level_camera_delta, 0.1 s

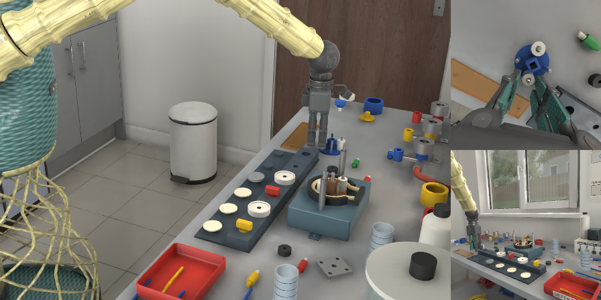R 263 709 1515, 1 100 0, -17 0 -99, 30. Camera 747, 0 45 90, 100 -1 0

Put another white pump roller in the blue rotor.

R500495500
